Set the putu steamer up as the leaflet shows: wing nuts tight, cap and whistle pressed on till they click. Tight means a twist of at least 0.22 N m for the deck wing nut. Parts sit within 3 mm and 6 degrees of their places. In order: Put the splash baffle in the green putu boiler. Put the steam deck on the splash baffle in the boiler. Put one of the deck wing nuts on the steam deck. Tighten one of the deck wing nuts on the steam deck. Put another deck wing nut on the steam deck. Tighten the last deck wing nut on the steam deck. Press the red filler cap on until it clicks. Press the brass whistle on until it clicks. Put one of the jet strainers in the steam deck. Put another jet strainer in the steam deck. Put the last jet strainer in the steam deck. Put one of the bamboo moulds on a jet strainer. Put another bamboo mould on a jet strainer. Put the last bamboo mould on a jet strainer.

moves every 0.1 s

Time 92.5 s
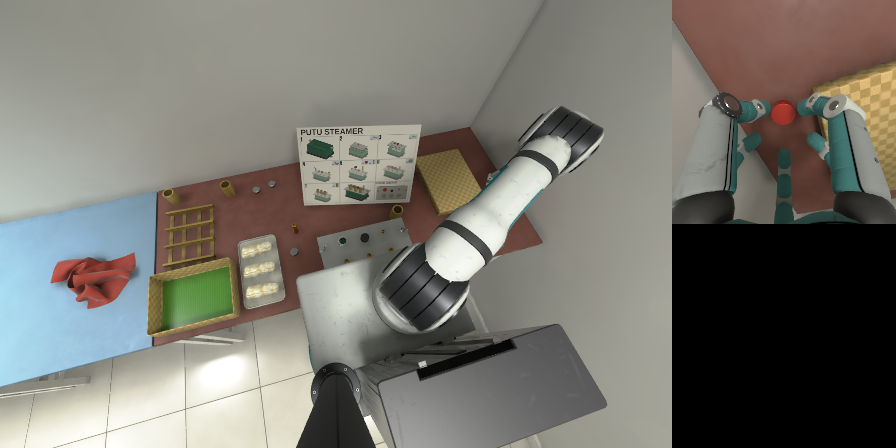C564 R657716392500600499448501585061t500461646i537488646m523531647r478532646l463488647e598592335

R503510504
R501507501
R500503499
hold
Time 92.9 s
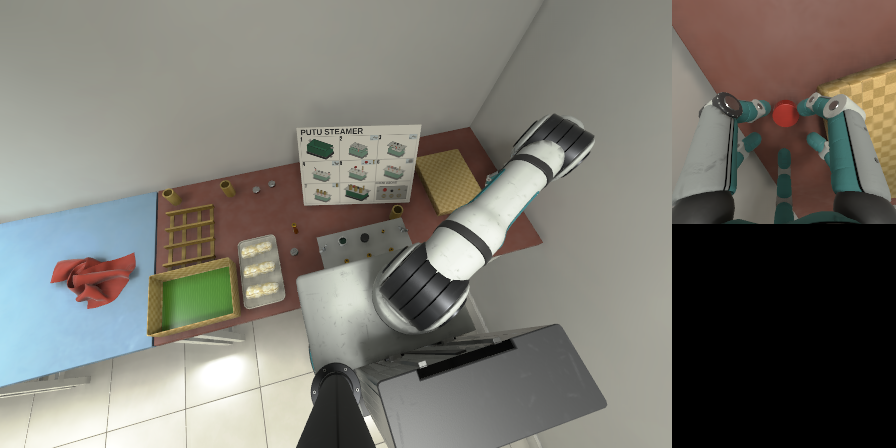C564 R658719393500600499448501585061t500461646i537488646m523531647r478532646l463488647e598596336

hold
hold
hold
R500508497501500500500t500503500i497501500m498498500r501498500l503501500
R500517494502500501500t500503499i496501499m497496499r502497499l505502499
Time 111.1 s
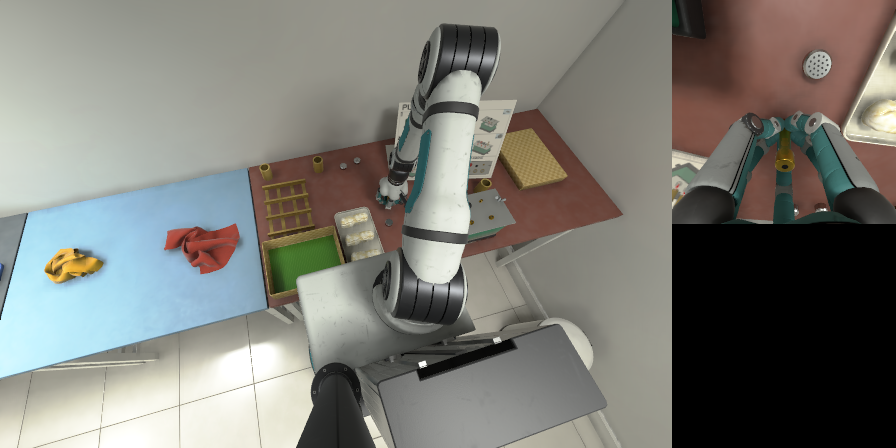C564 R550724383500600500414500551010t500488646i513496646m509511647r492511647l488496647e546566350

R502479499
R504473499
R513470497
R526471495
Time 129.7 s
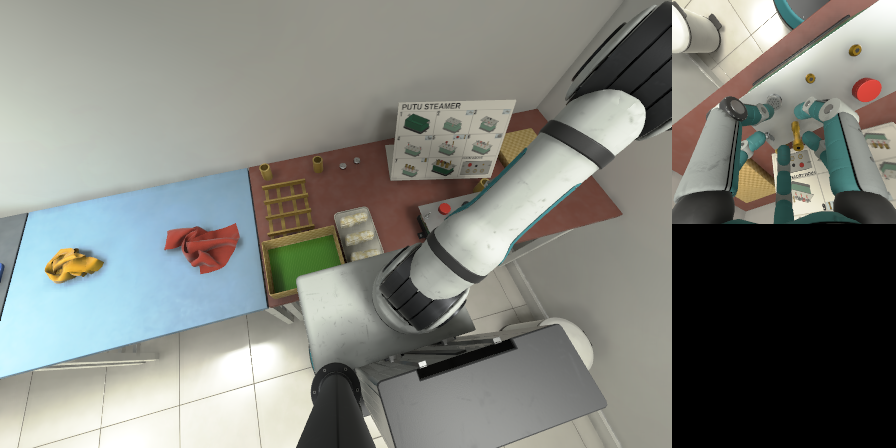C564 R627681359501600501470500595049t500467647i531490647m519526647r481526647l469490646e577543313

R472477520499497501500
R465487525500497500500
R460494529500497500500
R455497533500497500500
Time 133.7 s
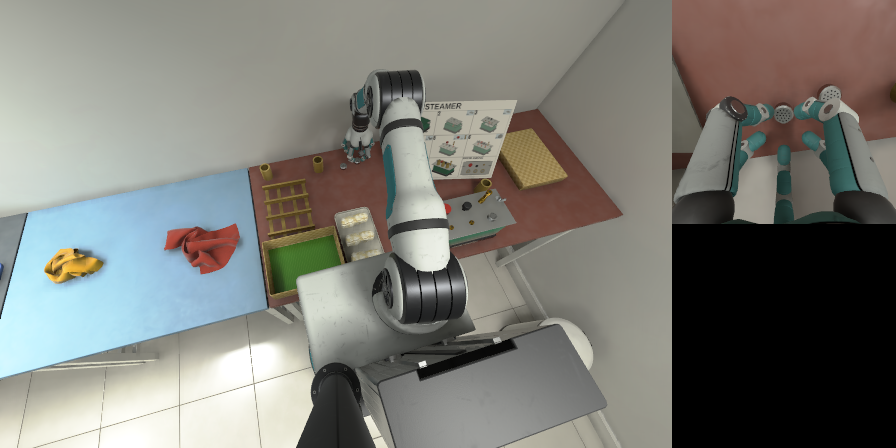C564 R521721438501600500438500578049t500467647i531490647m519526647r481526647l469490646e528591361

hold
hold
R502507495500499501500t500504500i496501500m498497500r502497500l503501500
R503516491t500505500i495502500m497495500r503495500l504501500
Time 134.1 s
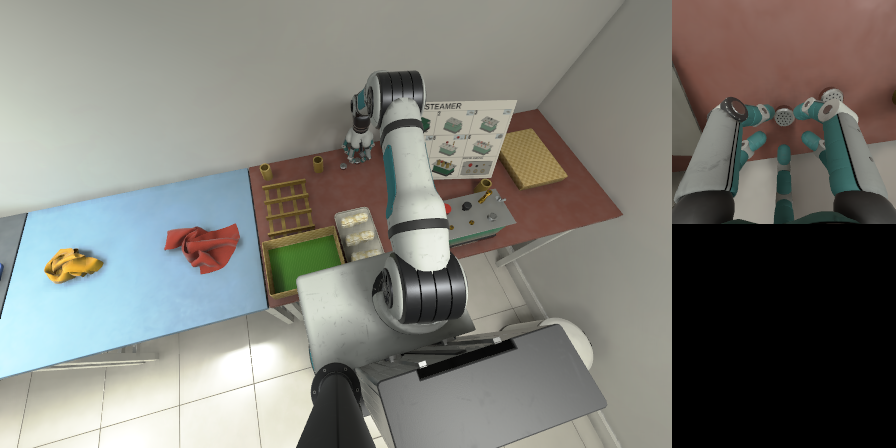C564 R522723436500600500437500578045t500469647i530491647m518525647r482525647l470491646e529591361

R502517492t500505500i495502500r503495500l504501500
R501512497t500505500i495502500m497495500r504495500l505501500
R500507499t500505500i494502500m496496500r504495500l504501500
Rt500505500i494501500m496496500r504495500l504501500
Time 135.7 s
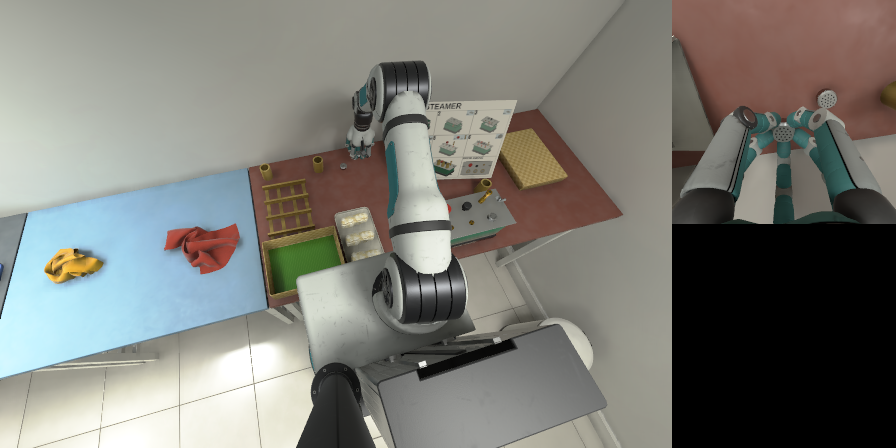C564 R522715435500600501438500578022t500480647i518494647m511515647r489515647l481493646e529585359

R509459492499502500500
R513462488499503500500
R517465484500503500500
R522469480500503500500
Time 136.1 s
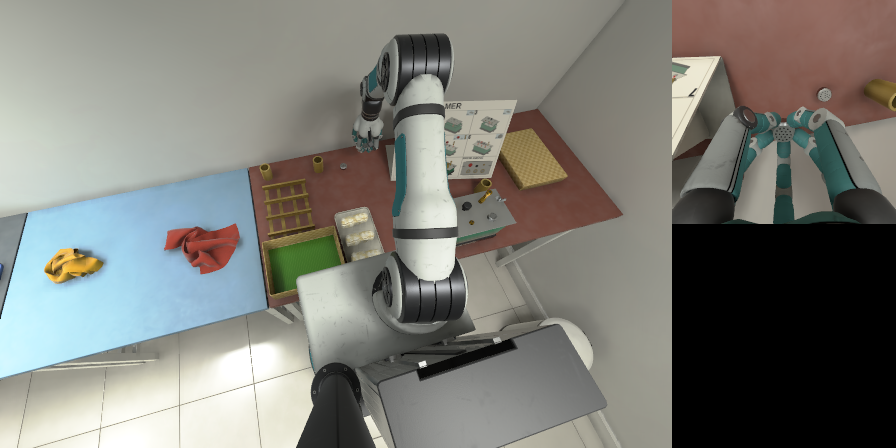C564 R529699430500600501441499581022t500480647i518494647m511515647r489515647l481493646e532570353

R526473476499503500500
R530479472499504500500
R534483469500505500500
R537487465500505500500
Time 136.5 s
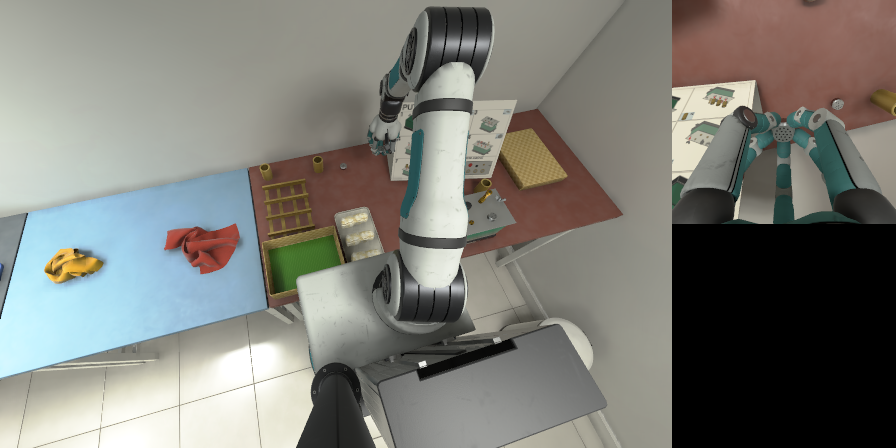C564 R542691417500600501446499584022t500480647i518494647m511515647r489515647l481493646e538558345

R540490463499505500500
R542493461499505500500
R544495460499506500500
R544497459500506500500
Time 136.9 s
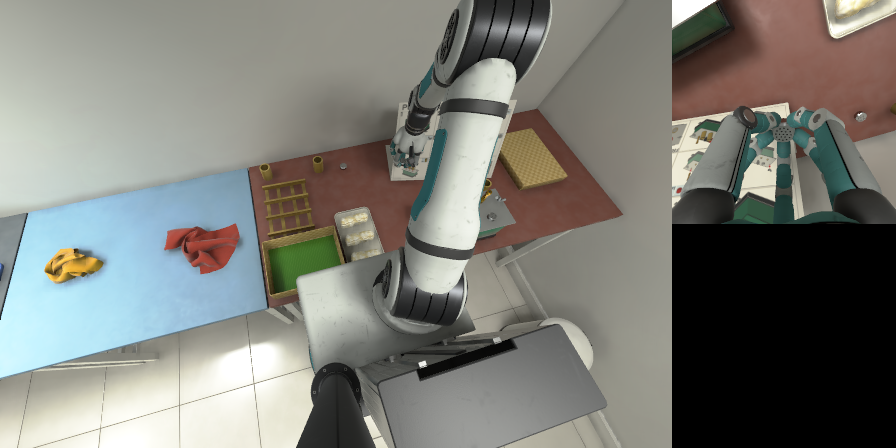C564 R560688401499600500453499589022t500480647i518494647m511515647r489515647l481493646e547549337

R544497458500506500500i481504489m489484489r512484489l516507491
R544496458499506499500
R544496459499506499500
R544497459500505499500
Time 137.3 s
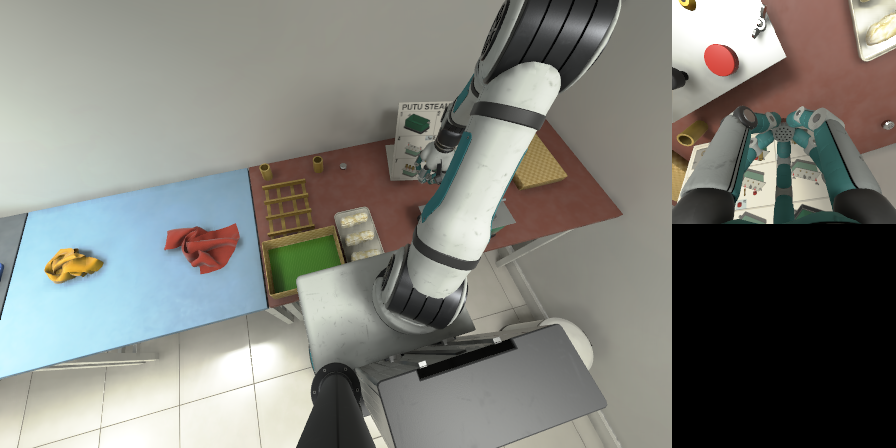C564 R579687383499600500461499592022t500480647i518494647m511515647r489515647l481494646e556543328

R544497459500505500500
R544497459499505500500
R544498459499505499500
R543500460499505499500
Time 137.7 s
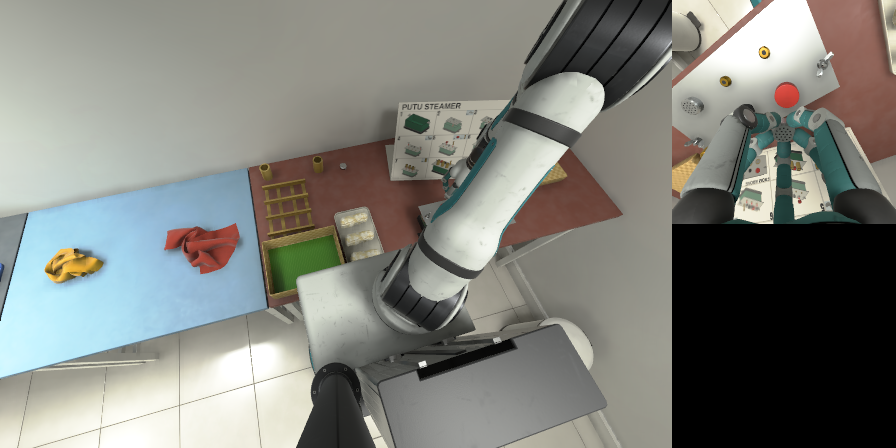C564 R598686366499600500468499595022t500480647i518494647m511515647r489515647l481494646e564540319

R541503461500505499500
R536506466500504499500
R529509472
R520513481499501500500
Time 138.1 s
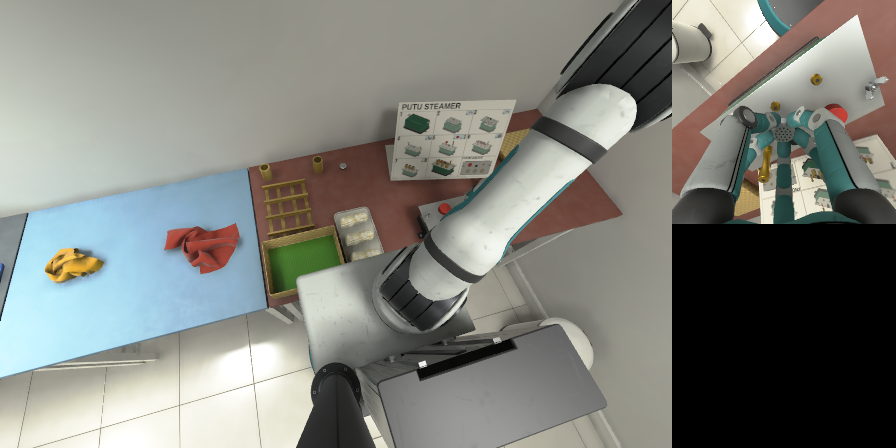C564 R613690353499600500473499596022t500480647i518494647m511515647r489515647l481494646e573541314

R511516489
R504514496500501499500
R501510498
hold
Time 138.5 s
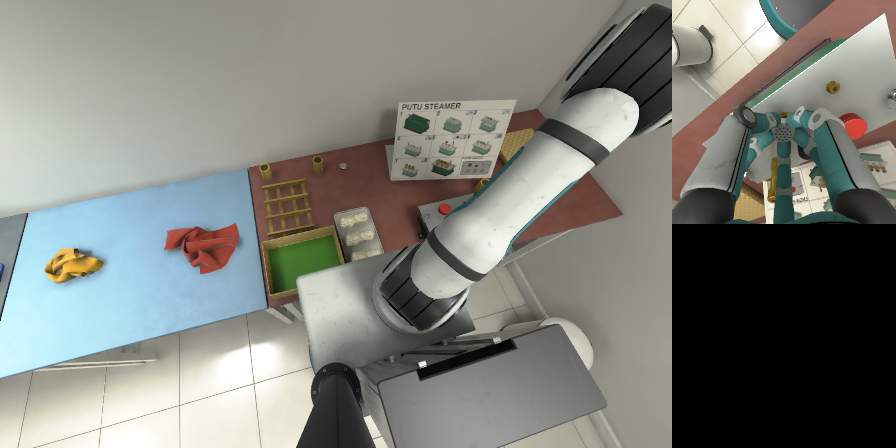C564 R615695351499600500474500597022t500480647i518494647m511515647r489515647l481494646e577545315

hold
R499499500
hold
Rr511483489l517505490
hold
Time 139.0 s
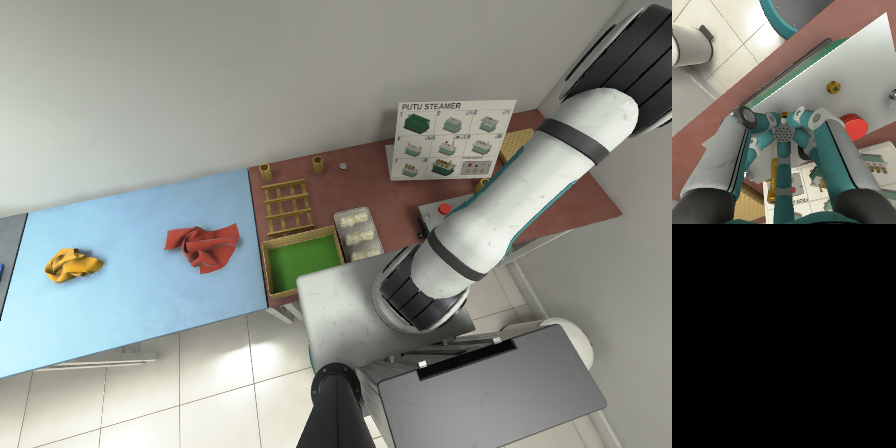C564 R615695351500600500474500597022t500480647i518494647m511515647r489515647l481493646e578545315

hold
hold
R499499499
R498499499
hold
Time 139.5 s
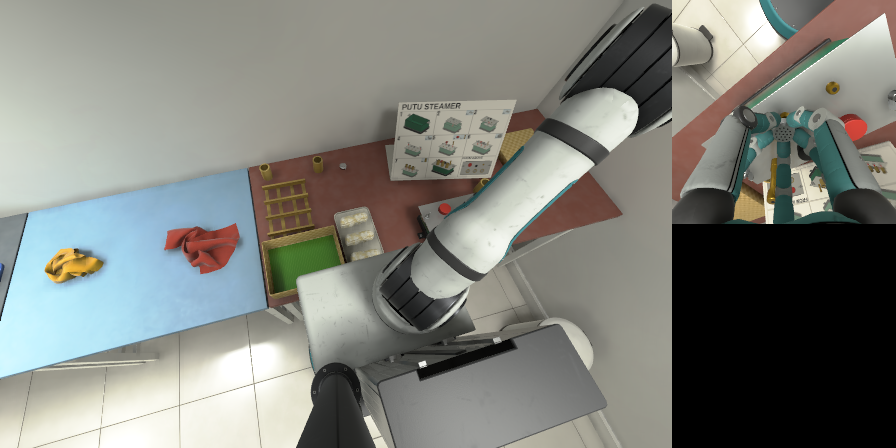C564 R614695351500600500474500597022t500480647i518494647m511515647r488515647l481493646e577545315

hold
hold
R498504499i481505490l516507491
R496509498
R496510498499501500500
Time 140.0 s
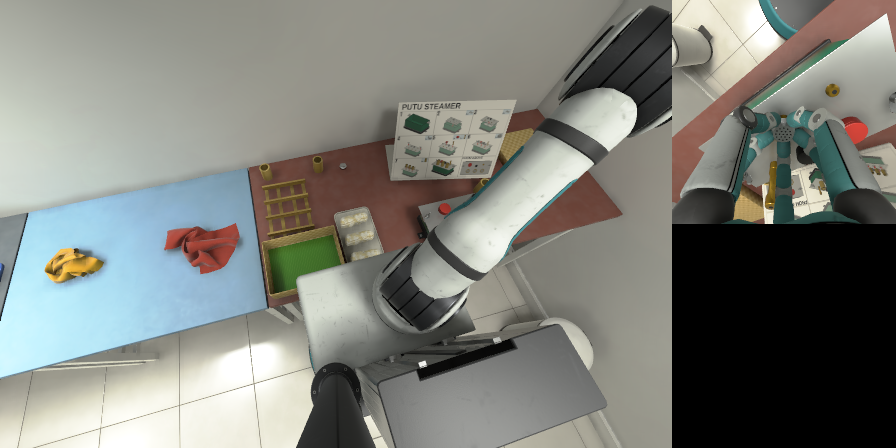C564 R614697351500600500474500597022t500480647i518494647m511515647r488515647l481494646e578546316

R498507499
R500506500
R500505500
R499503499
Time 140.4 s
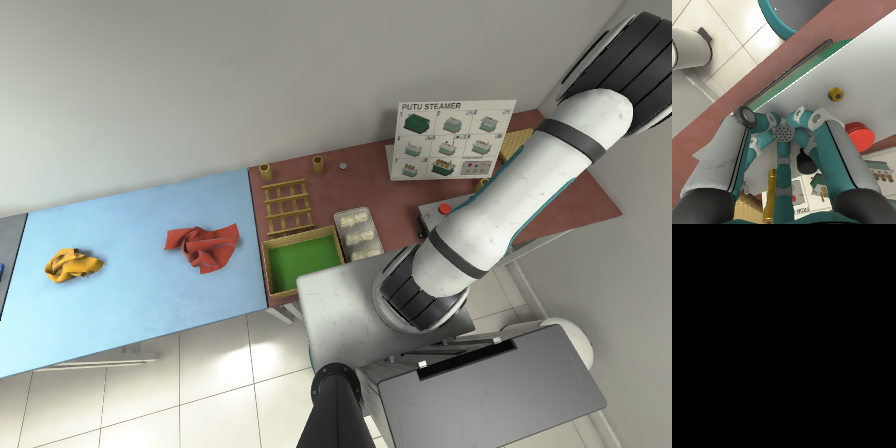C564 R614700351500600499475501597022t500480647i518494647m511515647r488515647l481494646e580548318

R499501499
hold
Rt500511495i486503493m493488493r508488493l511505494
Rt500508496i489502495m495491495r506491495l509503496
R499500499t500503499i496501499m498497499r502497499l503501499
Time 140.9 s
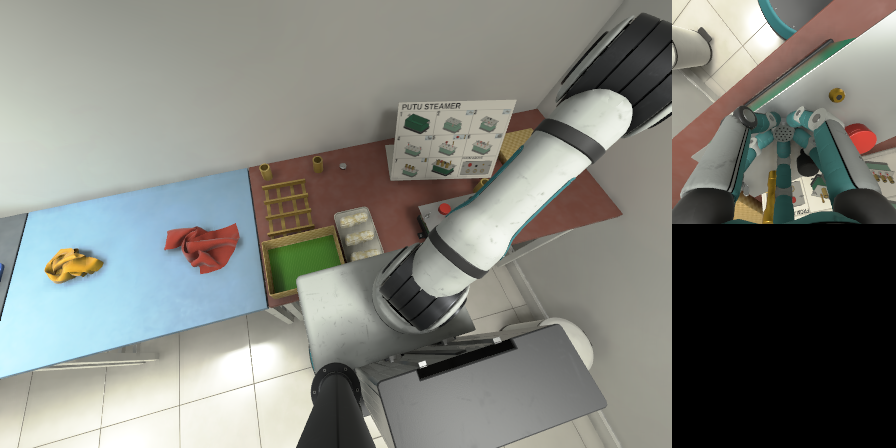C564 R614701351500600499475501597023t500480647i518494647m511515647r488516647l480493646e580548318

R499501499t500500499i500501500m500501500r500500499l500500499
R499502499t500499500i500500499r500500499l500500499
Ri501500499m500500499r500500499l500500499
R499502500t500499500m501501500r500501500l499500500
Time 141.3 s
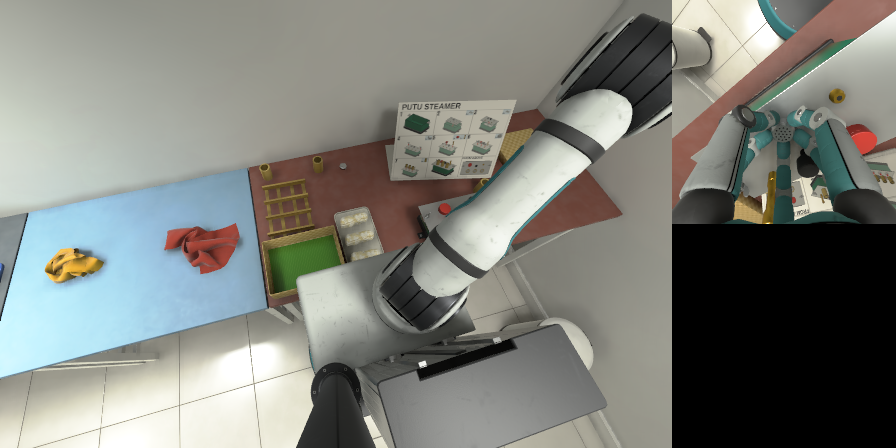C564 R614701351500600499475501597026t500478647i520493647m511516647r487517647l479493646e580548318

Rt500497500i503499500m502503500r498503500l498499500
Rt500493499i508497500m506507500r495507500l493498500
Rt500490500i511497500m508510500r494509500l492498500
Rt500491500i511497500m508510500r494509500l495499500
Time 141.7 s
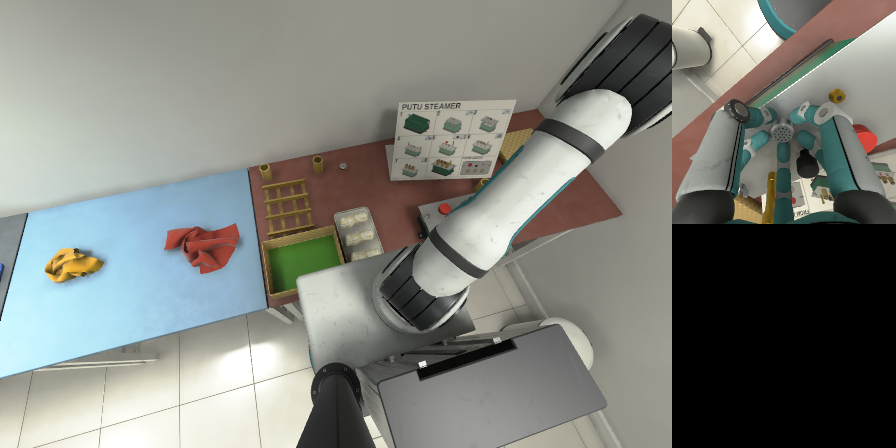C564 R614701351500600499475501597040t500471646i526491646m516522646r484522646l473491646e580548319

R500500499t500494500r496507501l497499501
R500493499t500493500i508497500m506507500r495508501l495498501
R499483500t500496500m505506500r496507501l494498501
R494471503t500500501i500500501m500501500r499501500l497499500
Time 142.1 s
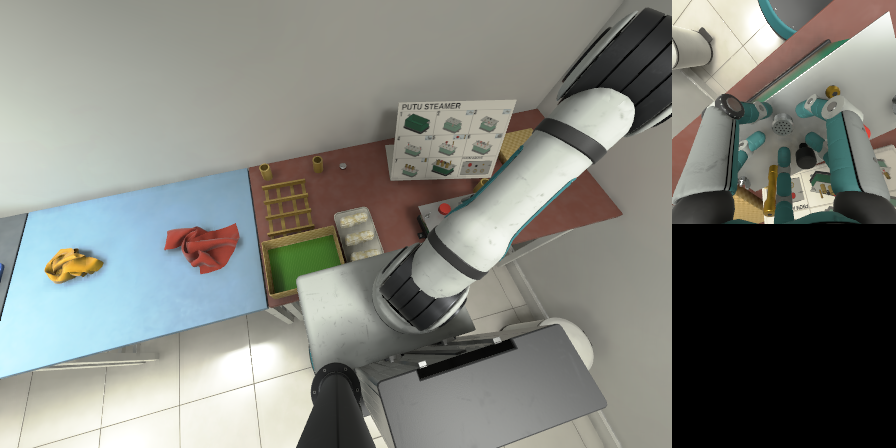C564 R613697351500600499475501597057t500464646i535489646m522530646r479530647l468489647e578546317

R488465507t500503501i497501501m498497501r502498500l501500500
R480466514t500503500m497496501r502496500
R472472520500499500500
R463479527
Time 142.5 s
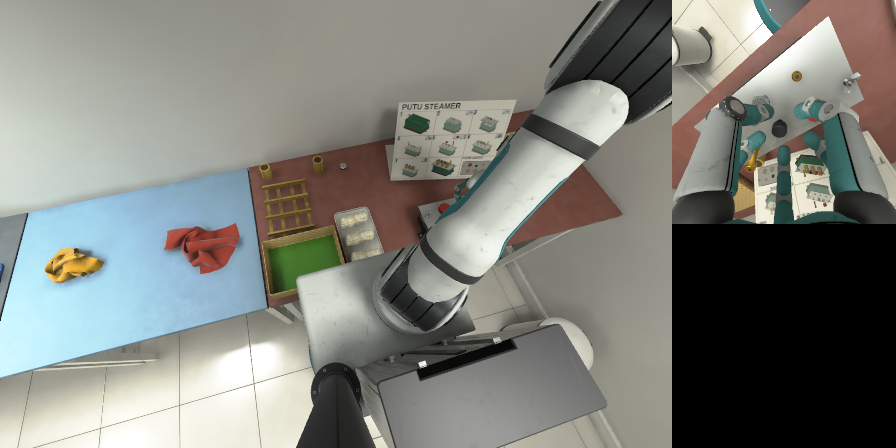C564 R603683358500600499474501597050t500467646i531490647m520527647r480527647l469490647e568538313

R456484532
R452489535
R450493536
R449497537
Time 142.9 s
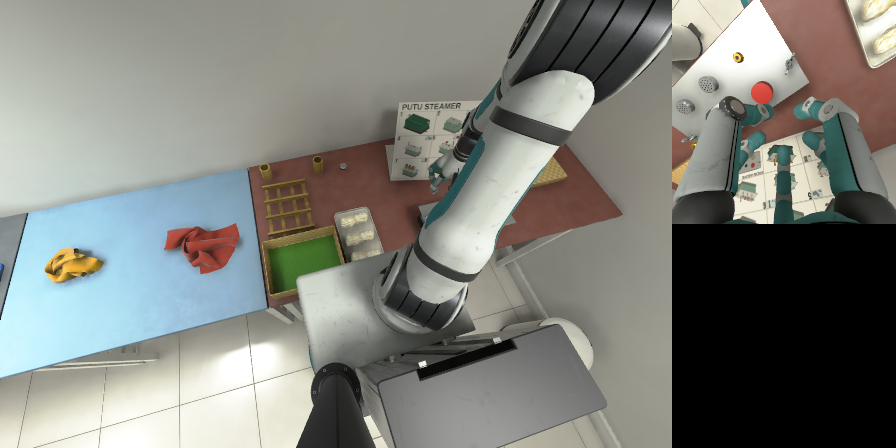C564 R583679373501600499474501597049t500467646i531490647m519526647r481526647l470490647e557536316

R449499537501499501500
R449500537
R449500537
R450500536
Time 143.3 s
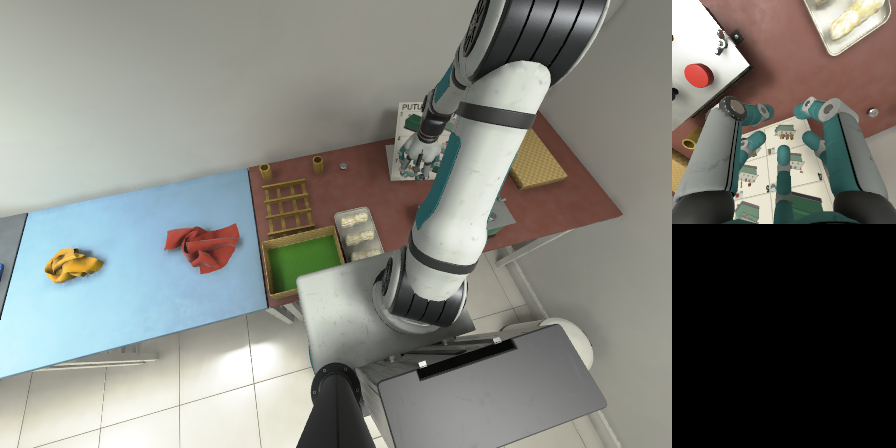C564 R561679389501600499473501596049t500467646i531490647m519526647r481526647l470490647e548539324

R450500537
R450500537501499501500
R450500536
R451501535
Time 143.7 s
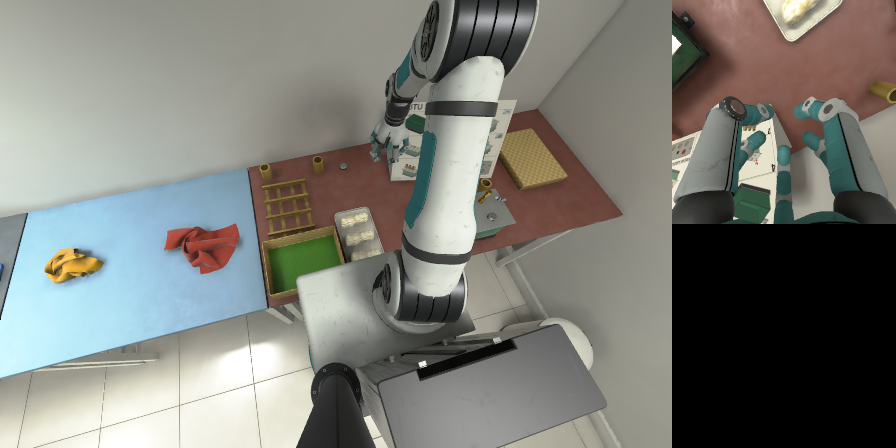C564 R539680405500600500472500596049t500467646i531490647m519526647r481526647l470490647e539544332

R454503534
R458507531
R462511527500499500500
R466516524
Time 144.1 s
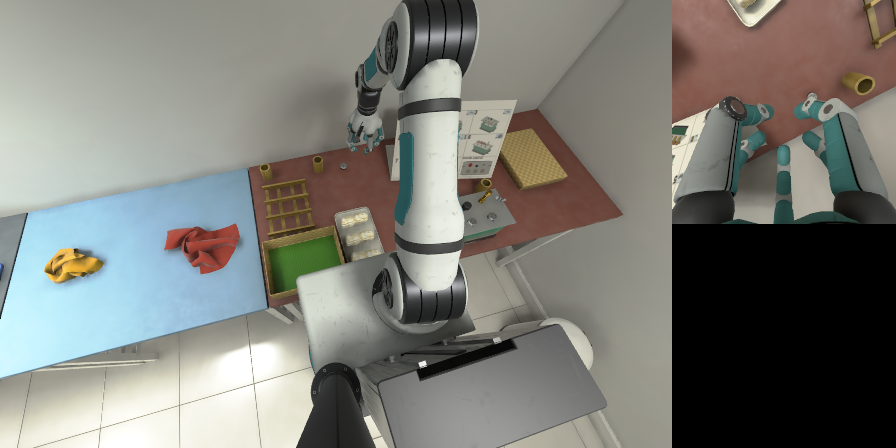C564 R521684418501600499472501596049t500467646i531490647m519526647r481526647l470490647e530553341

R470521522
R475525519
R479529515
R483534512
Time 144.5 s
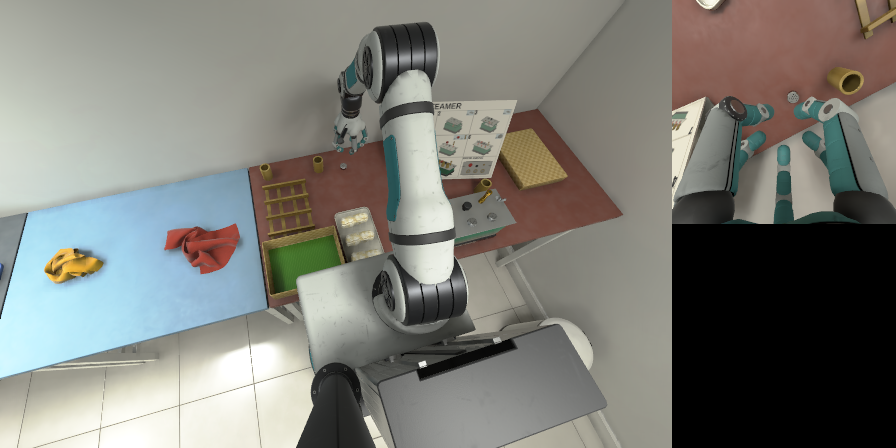C564 R510696426501600499472501596049t500467646i531490647m519526647r481526647l470490647e524565349

R486538510501499501500
R490541507
R494541504
R497535501
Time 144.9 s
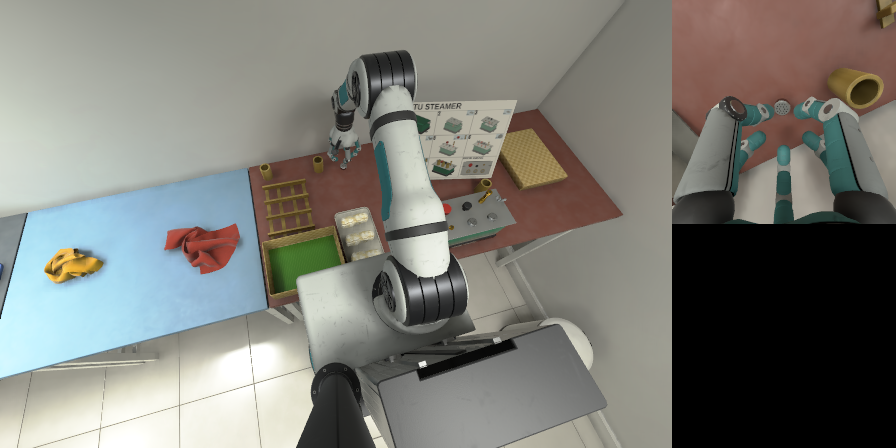C564 R506713429500600499471501596049t500467646i531490647m519526647r481526647l470490647e521579356

R499527500
R501518500
R501511500
R501505499
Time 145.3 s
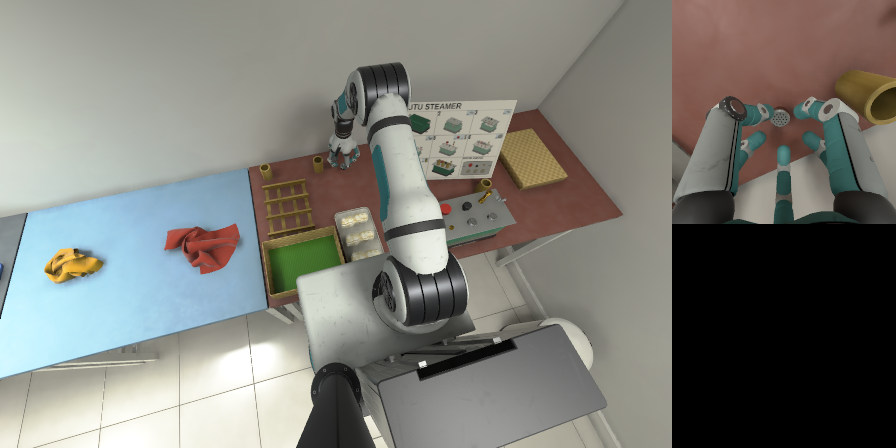C564 R505721429500600499471501596049t500467646i531490647m519526647r481526647l470490647e520586358

hold
hold
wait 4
R502498499
hold
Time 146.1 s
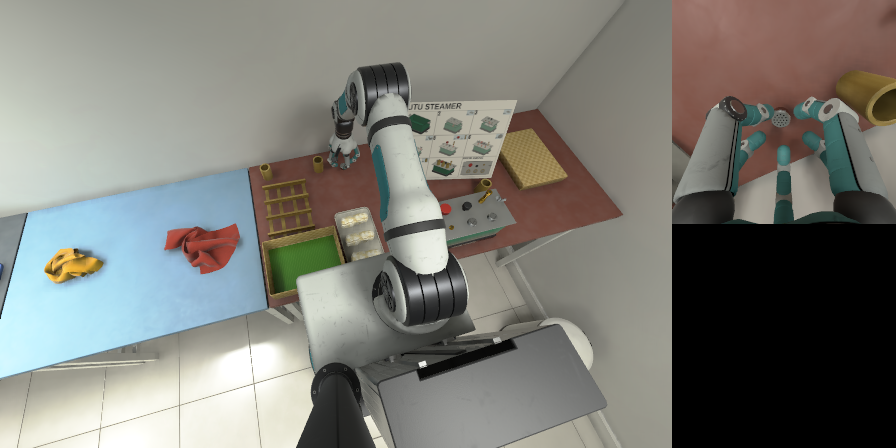C564 R506721429500600500471500596049t500467646i531490647m519526647r481526647l470490647e520586358

hold
hold
R504509498t500503500i496501500m498497500r502497500l503501500
R506517497t500504500i494502500m497496500r503496500l505502500
R505517497t500504500m497496500r503496500
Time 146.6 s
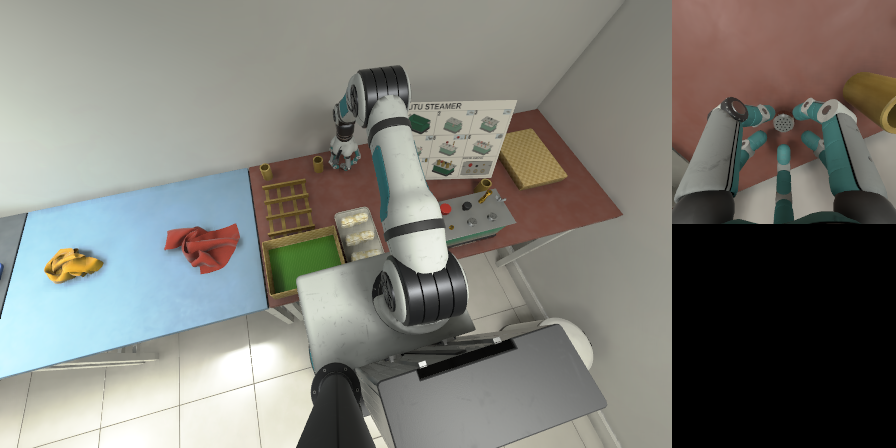C564 R507725429500600499471501596044t500470646i529491647m518524647r482524647l472491647e520588359

R502512499t500504500i494502500m497496500r503496500l505502500
R500506500t500504501i494502500m497496500r503496500l505502500
R500502499t500504501i494502500m497495500r503496500l505502500
Rt500505500i494502500m497495500r503496500l505502500
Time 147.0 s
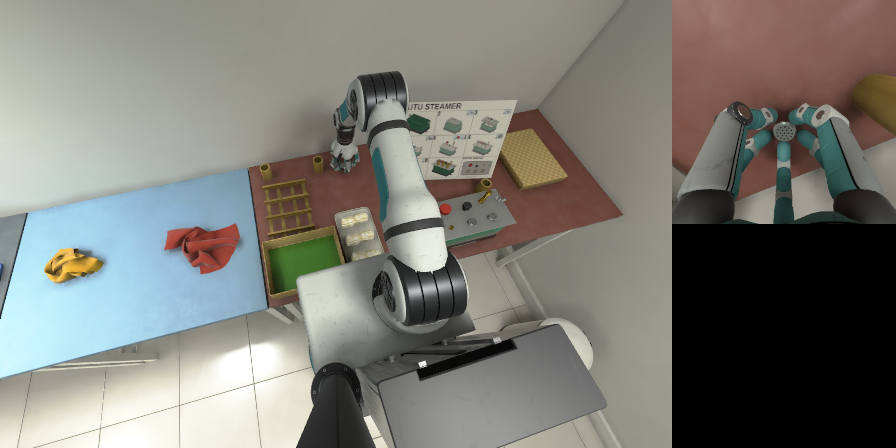C564 R507728429500600500471500596034t500475647i522493647m515520647r485520647l477493647e520591360

Rt500506500i494502500m496495500r503496500l505502500
Rt500506500i494502500m496495500r503496500l505502500
Rt500506499i499500499m498497499r501499499l501500499
Rt500503498i494502497m496496497r504496497l506502497
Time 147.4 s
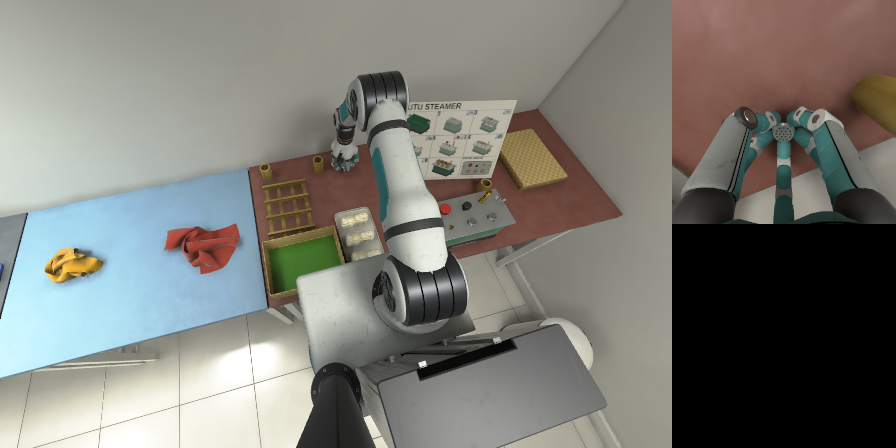C564 R507728429500600500471500596026t500480648i519494648m512516648r487518648l479494648e520591360

Rt500508495i487504493m492490493r508490493l513504493
R501498499t500512493i481506489m488485489r511484490l519506489
R501492499t500513493i480506489m488484489r512484490l520506489
R502483499r511484490
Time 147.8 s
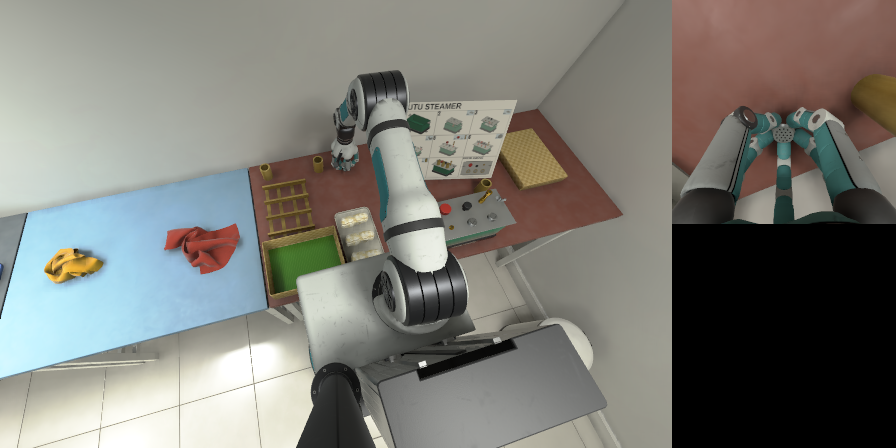C564 R507728428500600500471500596023t500481646i518495647m511515646r488517646l481494647e521590360

R503475497m489485490l519507489
R506471494
R516472485500501500500
R526475476
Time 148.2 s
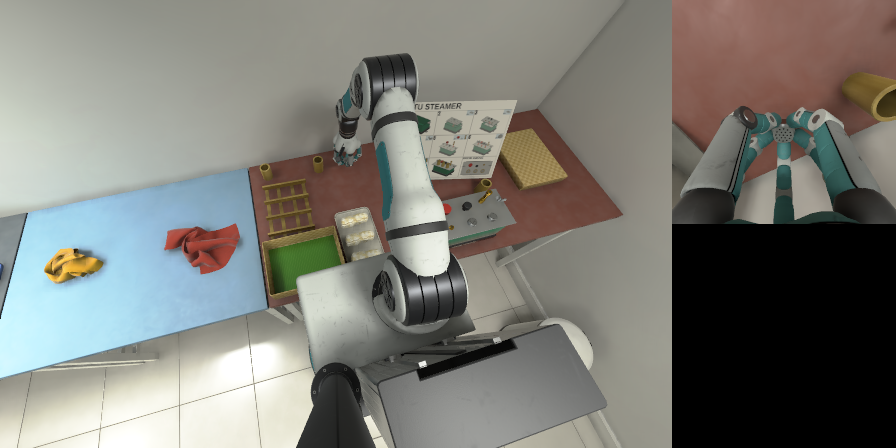C564 R511716425500600500471500596023t500481646i518495647m511515646r488516646l481494647e523579356

R535477467500501500500
R540479462500502500500
R543481460
R543483459499502500500
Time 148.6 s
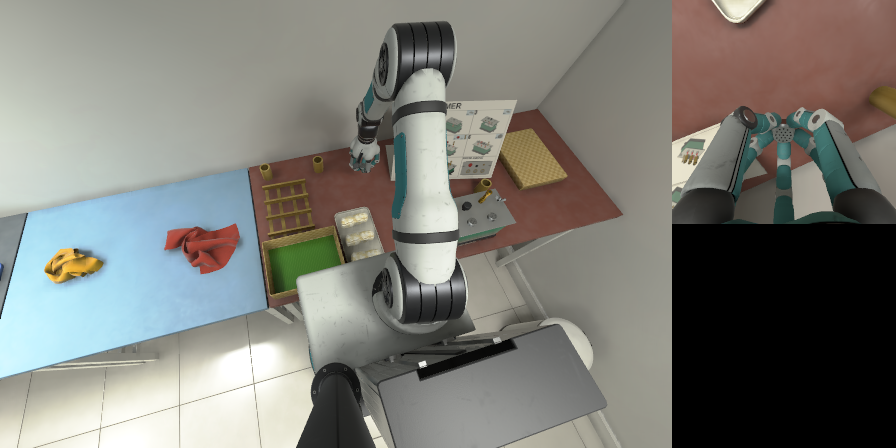C564 R527707410500600501473499596023t500481646i518495647m511515646r488516646l481494647e531563349

R543485459499502500500
R543485459499502500500
R544485459499502499500
R544486459500503499500
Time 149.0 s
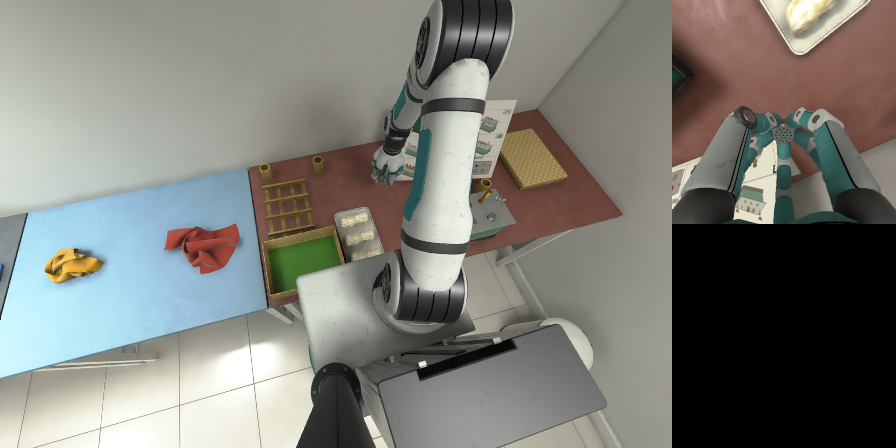C564 R545701393500600500476500597023t500481646i518495647m511515646r488516646l481494647e541551340

R543486459
R543485459499502500500m490484490r510484490l518508489
R543485459499502500500
R543486459499502499500
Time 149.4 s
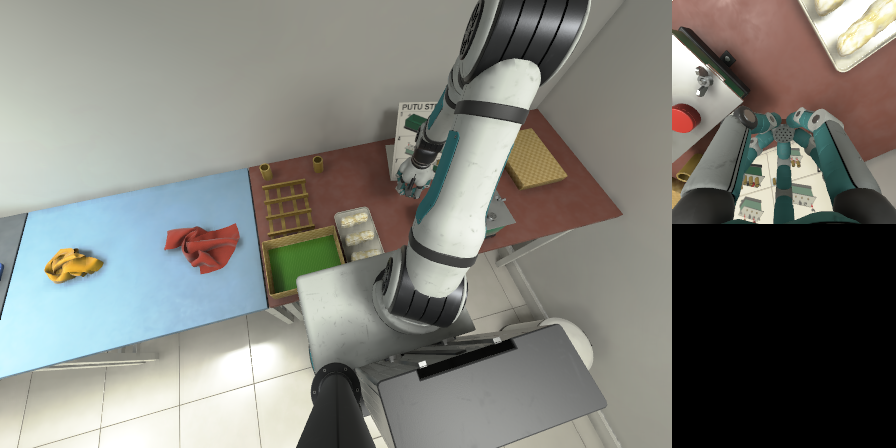C564 R564695376499600500480499598023t500481646i518495647m511515646r488516646l481494647e551543328

R543487458499502499500
R543488459500502499500
R542490460500502499500i480504488
R540492462
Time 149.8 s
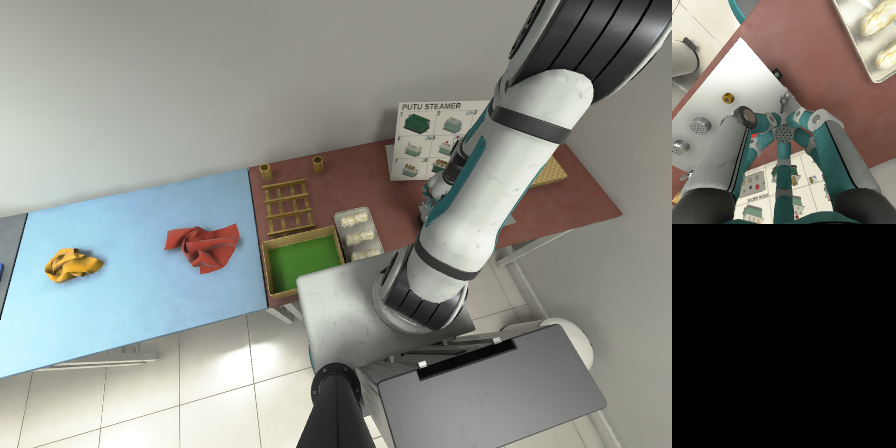C564 R582690358500600501483499598023t500481646i518494647m511515646r488516646l481494647e559537317

R535496466499501500500
R530501473
R520509481499501499500
R512514489
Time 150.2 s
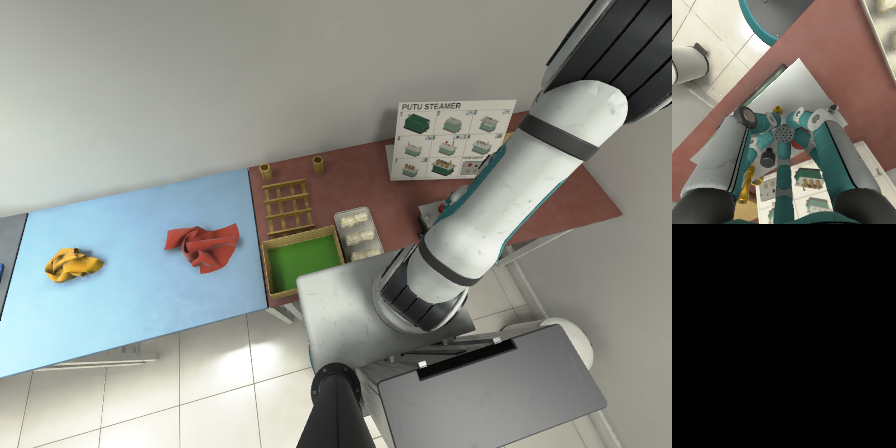C564 R595691347500600500484500599023t500481646i517494647m511515646r488516646l481494647e566537312

R505513495
R501509499
R500504500
hold
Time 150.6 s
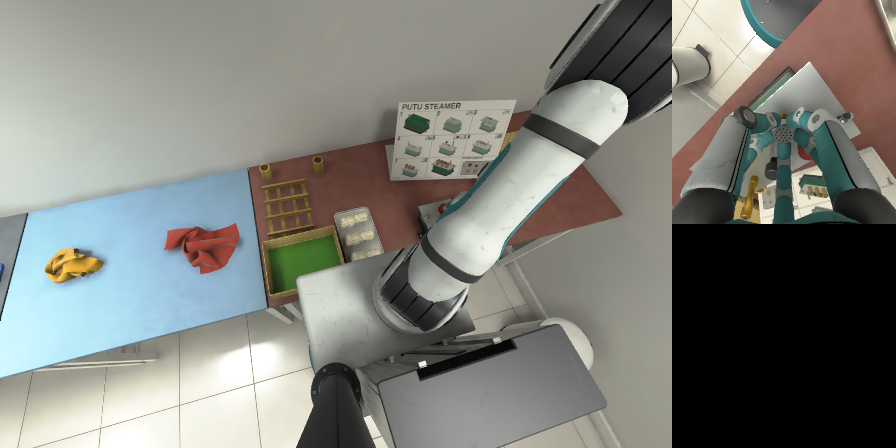C564 R596695345500600500484500599023t500481646i517494647m511515646r488516646l481494647e569539314

hold
Rm489485490r509484491
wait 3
R499500499
R499500500
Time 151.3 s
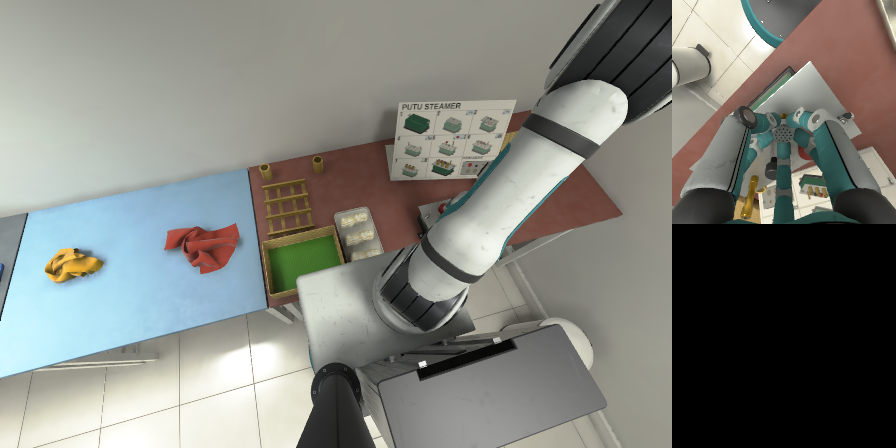C564 R596695345500600500484500599023t500481646i517494647m511515646r488516646l481494647e569539314

R499500500
hold
hold
R499505499
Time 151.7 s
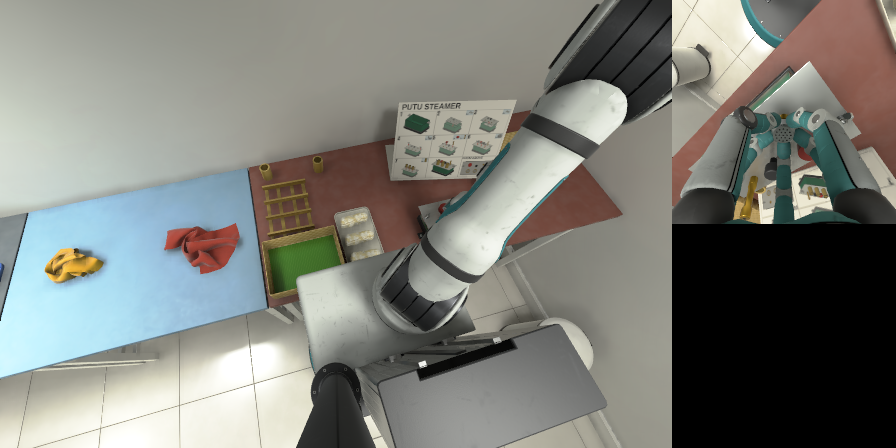C564 R596695345500600500484500599023t500481646i517494647m511515646r488516646l481494647e569539314

R498510499
R499510500
R500507500
R500506500
